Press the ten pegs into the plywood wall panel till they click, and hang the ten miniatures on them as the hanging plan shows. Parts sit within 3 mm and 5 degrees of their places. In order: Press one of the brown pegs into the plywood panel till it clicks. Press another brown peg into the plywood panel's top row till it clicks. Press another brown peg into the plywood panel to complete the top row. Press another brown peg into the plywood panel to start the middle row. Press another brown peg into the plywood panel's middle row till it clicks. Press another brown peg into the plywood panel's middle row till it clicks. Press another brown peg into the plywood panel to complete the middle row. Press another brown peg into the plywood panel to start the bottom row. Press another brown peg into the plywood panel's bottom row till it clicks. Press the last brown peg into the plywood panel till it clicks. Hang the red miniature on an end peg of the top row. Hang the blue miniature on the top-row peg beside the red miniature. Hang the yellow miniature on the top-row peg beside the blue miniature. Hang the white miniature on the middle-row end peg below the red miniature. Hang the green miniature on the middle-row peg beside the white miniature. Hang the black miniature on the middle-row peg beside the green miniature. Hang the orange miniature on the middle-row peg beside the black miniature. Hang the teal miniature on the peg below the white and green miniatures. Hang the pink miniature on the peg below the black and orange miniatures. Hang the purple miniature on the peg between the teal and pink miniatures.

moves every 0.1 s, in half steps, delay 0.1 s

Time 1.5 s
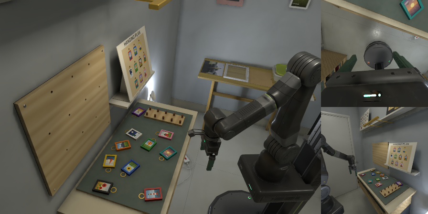C536 R561703427500600500491500600110e635590437

hold
B504500500
B516499500
R498500500 B531497500
B544496500
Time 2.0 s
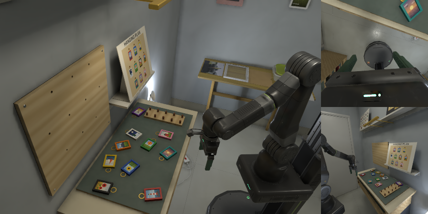C536 R558703427499600500491500600110e633590437

B553496500
B558496499
B557495499
B552495500
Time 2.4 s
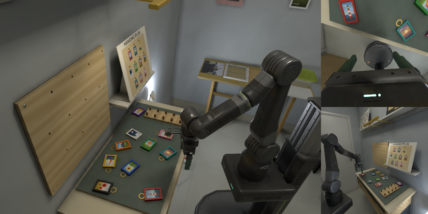C536 R534703427500600500492500600110e611590437

B542497500
B529498500
B514499500
hold
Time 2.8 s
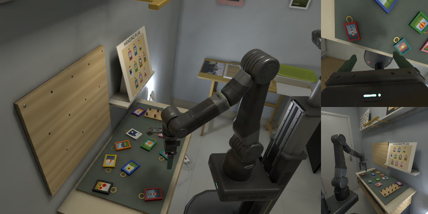C536 R518703427500600500492500600110e593590437

hold
hold
hold
hold
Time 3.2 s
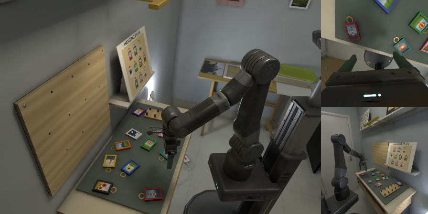C536 R518703427500600500492500600110e592590437

hold
R505498518500502500460
R510498537500506500460
R513498559500508500460
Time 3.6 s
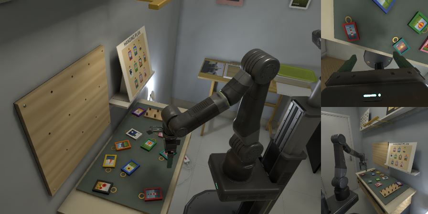C536 R518703430500600500493500600110e592589438

R515498573500510500500
R520498590500512500500
R521498600502512500460
R522498604502512502460
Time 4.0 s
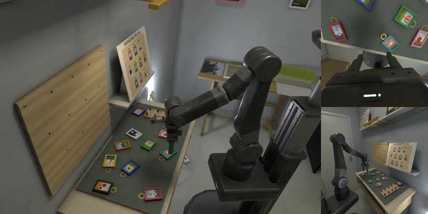C536 R522703446500600499501501600061e595589441

R522498604502514502476
R522500606502514502500
R522500606502514502500
R522502604502514502500
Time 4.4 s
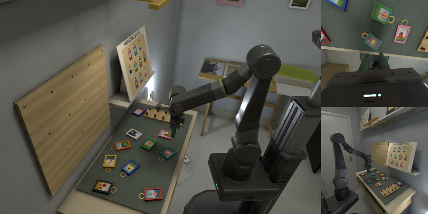C536 R526703469499600500510500599029e597588445

R522502604502512500500
R520502606502512500500
R520504606502512502500
R522506606502510502500
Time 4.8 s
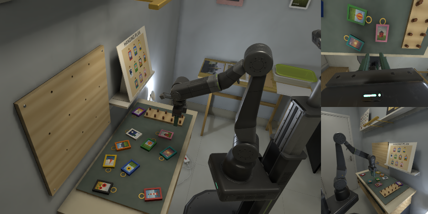C536 R531703491498600500520501598029e595589450

R522508604504510499500
R520512604504510499500
R521516602502510500500
R520520592502508500500
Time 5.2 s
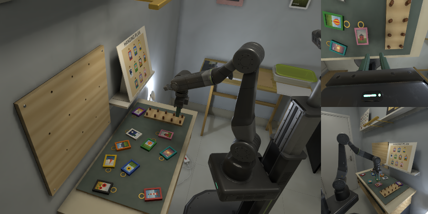C536 R535705513498600501527500596029e589591458

R516524577502506498500
R510530551499504496500
R506532529
R502524512500500498500
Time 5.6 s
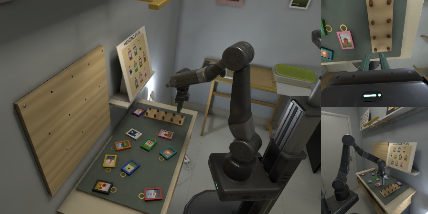C536 R538711528499600500531500595029e583594469

R500516502
hold
hold
hold
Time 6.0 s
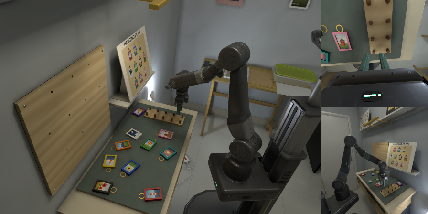C536 R538714529500600500531500595029e580596471

hold
hold
R501498496
hold
R501498496
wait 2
R509524495
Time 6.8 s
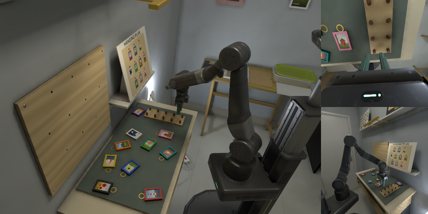C536 R539714528500600500531500595029e580596471

R515550490
R517560489
R517558489
R513552492
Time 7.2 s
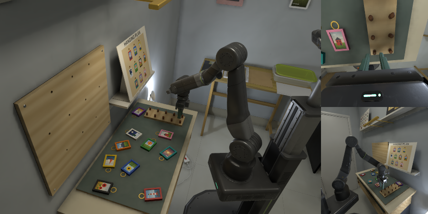C536 R541723527500600500531500595029e577597474

R506544497
R500528498
R500514498
hold
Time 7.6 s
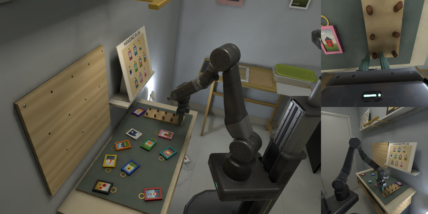C536 R542732526500600500531500595029e573601478

hold
R502498500502498500471
hold
R500500498500500500500
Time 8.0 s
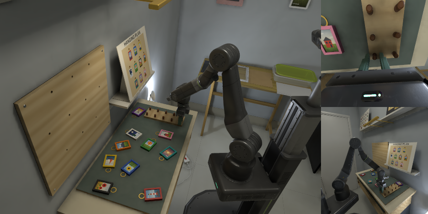C536 R542733526500600500530500595029e572601478

hold
hold
hold
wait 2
R502480498
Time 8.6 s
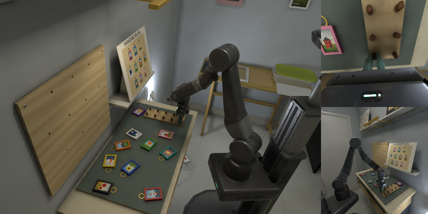C536 R542733526500600500530500595011e572601479

R499460496502500502500
R489444481507496503500
R477438465512490502500
R464432449519486503500
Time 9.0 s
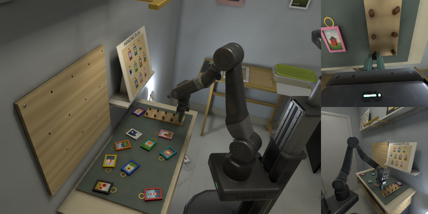C536 R541726525499600502529498596011e576598474

R457430440521484505500
R452430434521484507500
R449432433520484509500
R447432433520484511500
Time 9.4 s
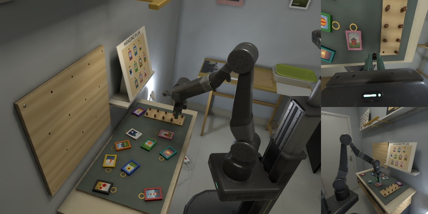C536 R532711513495598517519484597011e586591458

R447432433520484513500
R447434431519484515500
R445434429519486517500
R443434430517488520500
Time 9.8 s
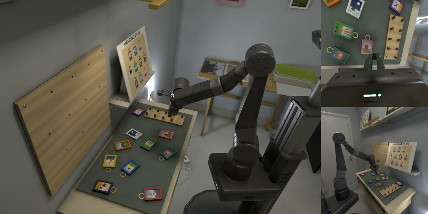C536 R521697499484594530510471595011e597589448

R443434428515488522500
R443434430516488524500
R443434430514490524500
R441436428510492527500
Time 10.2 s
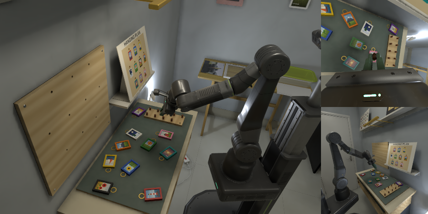C536 R508683483467585540507460591011e606588445

R439436428508494529500
R439434428508494529500
R438434426506494529500
R438436426503496532500
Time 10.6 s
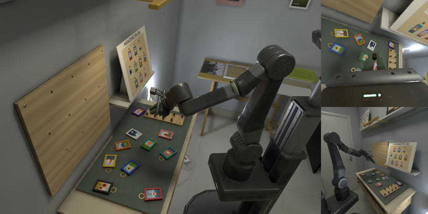C536 R496669468449574544511455588011e608588444

R439436428501496532500
R439434428501496532500
R439434428499496533500
R439436428497496533500
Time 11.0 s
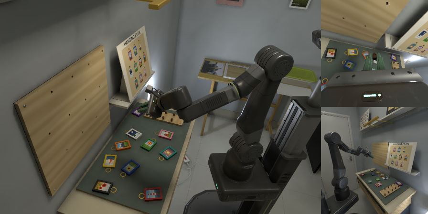C536 R483655452432559544519457588011e605588443

R437436429495496533500
R437434429493496533500
R437434429493496533500
R437436429493496533500
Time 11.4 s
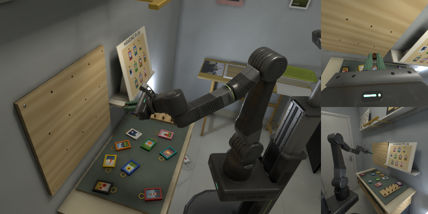C536 R469641437419543541527465590011e598588439

R435436429491496532500
R435436431489494532500
R435436431489494532500
R433438433489494532500
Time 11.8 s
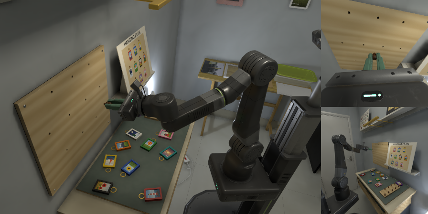C536 R455627421410526536531479593011e588590434

R432440435488494530500
R435446445490494528500
R441454454492496526500
R449466473493498519500
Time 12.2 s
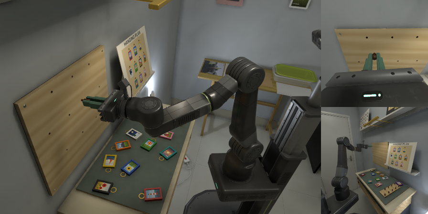C536 R440615407405509531531493595011e576595428

R460480490496498513500
R474488502
R486494504
R495498505
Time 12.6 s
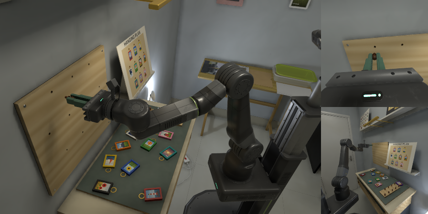C536 R431610403405500530530499595011e568599425

hold
hold
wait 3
R505498505
hold
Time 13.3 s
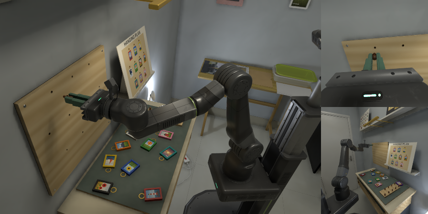C536 R430610404405500530530499595011e567599425

hold
hold
R475494510498502502500
R452492519
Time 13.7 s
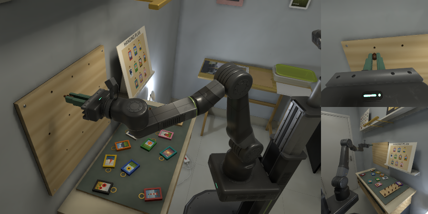C536 R430610404405500530530499595011e567599425

R450496520
R470496513
R483496509
R487498506
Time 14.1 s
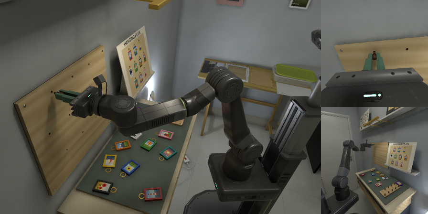C536 R421610407405500531531500595011e560603424

R485498506
R483498507
R481500509
R477500510
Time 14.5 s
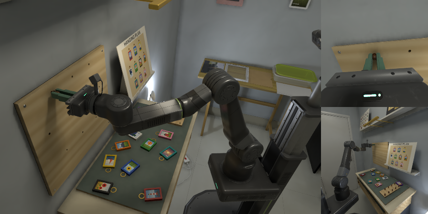C536 R417609408405500531531500595011e557604424

R475502510
R479502509
R479502509
R481502509500500500509
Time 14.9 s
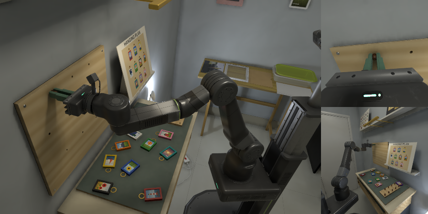C536 R416609409405500531531500595011e555606424

R491502505
R503500504
R504500501
R507498503
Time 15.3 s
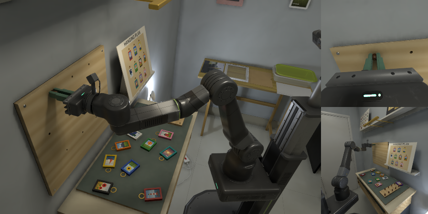C536 R416609409405499531531500595012e556605424

R507498503
hold
hold
hold
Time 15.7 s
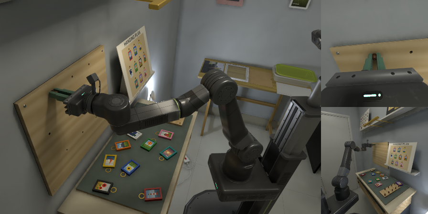C536 R416609409405499531531500595012e556605424

hold
R506498501500500500517
hold
hold
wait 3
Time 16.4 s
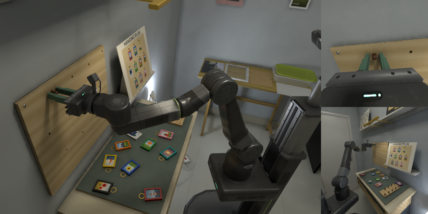C536 R416609409405499531531500595029e556605424

R512500498
R529498494
R553500490501498496500
R571506491504498489500
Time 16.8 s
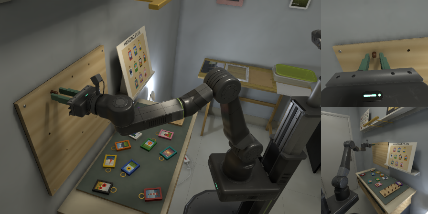C536 R420610408405500531531500595029e559603424

R586516505508498483500
R595528524511498476500
R599538542512500474500
R595546554514502472500
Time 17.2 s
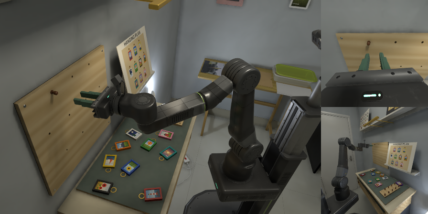C536 R439614410405511529528490595029e574595428

R588552562514504470500
R585556566512504470500
R581556571512504470500
R578556575512506470500
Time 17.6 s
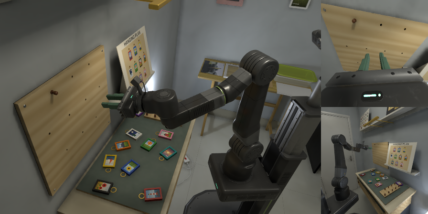C536 R457626423409527533526475593029e591590436

R576558576511506468500
R574560576509504468500
R570560578507504469500
R568560579507506469500
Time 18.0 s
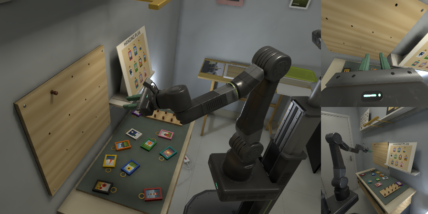C536 R473638439418544538521462590029e603588441

R568560579507506469500
R568560579505506469500
R567562581503506467500
R565562581501506467500
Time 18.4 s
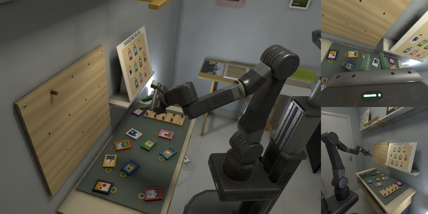C536 R488651455431559543515454587029e612588445

R563562580499508468500
R563562580497508468500
R561562582495508468500
R561562582494510471500
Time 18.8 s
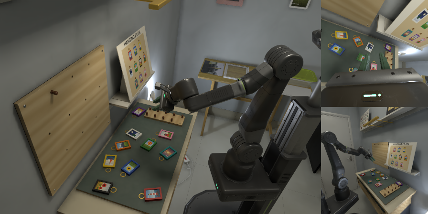C536 R501665473449574544508452588029e616588445

R559562582492512471500
R557564580490512471500
R555564581488514474500
R555562581486514476500
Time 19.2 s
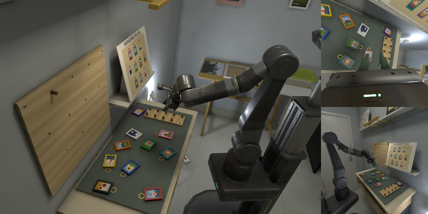C536 R514678490468585542505458590029e612588444

R555562581483516478500
R555562581481516481500
R553562581481516483500
R551562581480516485500
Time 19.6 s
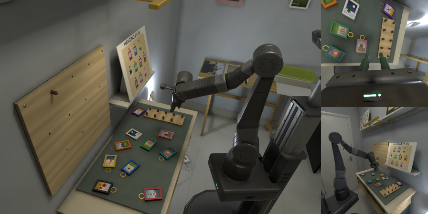C536 R526692507486594532509469595029e602588447

R550564579480518487500
R550564577480518489500
R548564576479516493500
R548566576479516497500
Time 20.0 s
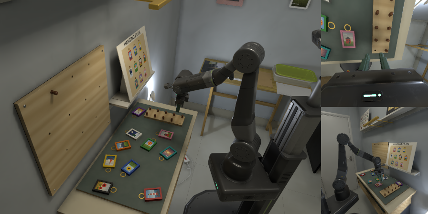C536 R536706524497598517519484597029e589591458

R545566570481514497500
R538560561486512498500
R529552544488510500500
R520544527492506499500
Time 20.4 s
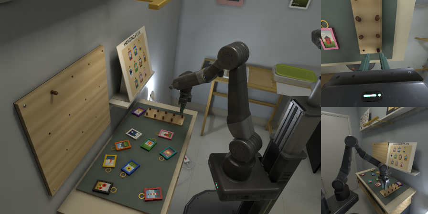C536 R545719538500600504528497596029e580597475

R510534513494502499500
R503524504
R502512500
hold
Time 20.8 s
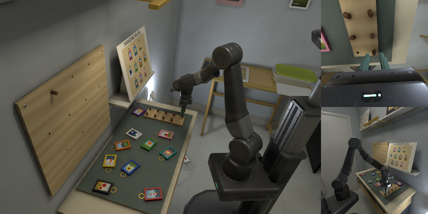C536 R547726541500600499529501596029e576601483

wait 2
R500498498
hold
R497498496
R497498494
hold
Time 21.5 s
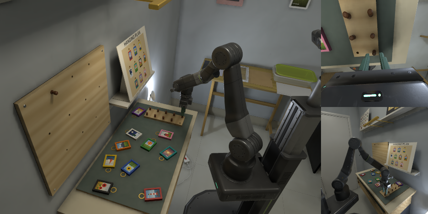C536 R547726541500600500530500596029e576601484

hold
hold
R502522500
R502540500502502500500
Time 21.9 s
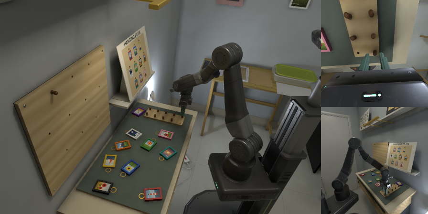C536 R546727541500600500530500596029e576601483

R502536500
R502516498
hold
hold
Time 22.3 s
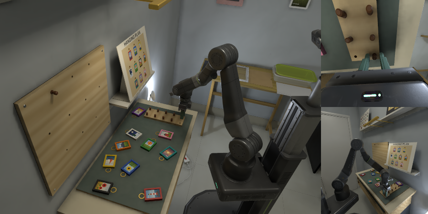C536 R547733541500600500530500595029e573604487

R500500500500500500471
hold
hold
hold
hold
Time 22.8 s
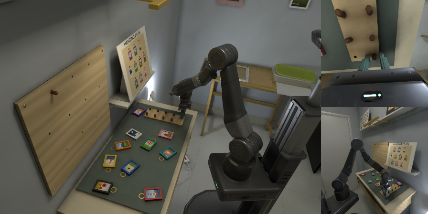C536 R547733541500600500530500595028e573604487

hold
hold
hold
R502480498
R499460494502500500500
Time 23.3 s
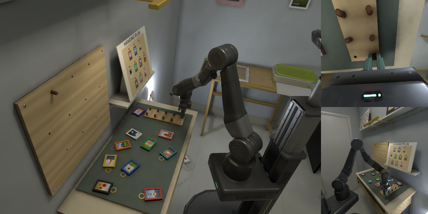C536 R547733541500600500530500595011e573604487

R487444482508496501500
R473438468514492500500
R459430454520490501500
R451426443523488503500
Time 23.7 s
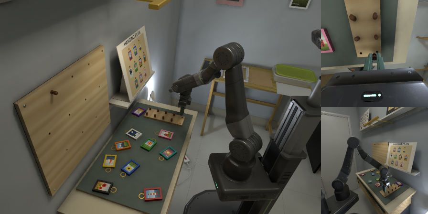C536 R544723538500600506528494596011e577599478

R448424437525488504500
R446426437525488506500
R444428438524488511500
R442430436524488513500
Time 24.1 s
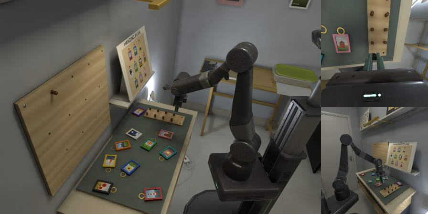C536 R532707525496597524520477595011e585592461

R442430434525488516500
R441430432523490519500
R439428432522490523500
R438430435520490525500
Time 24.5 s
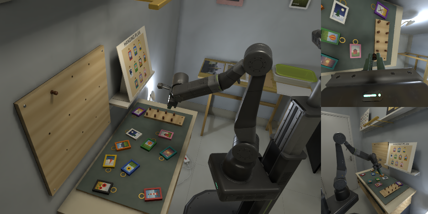C536 R520692511483590540516462591011e596589450

R438430435518492528500
R437430433515492530500
R435430431513492532500
R435428431511492535500
